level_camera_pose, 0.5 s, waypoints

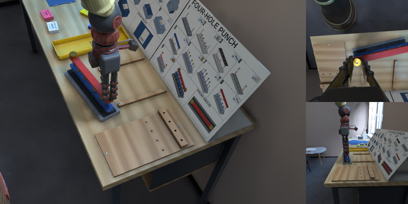R -76 758 685, 0 100 0, -43 0 90, 26. Camera 869, 7 76 65, 100 -9 0
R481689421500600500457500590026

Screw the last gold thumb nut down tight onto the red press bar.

R481689421500600500555500584015
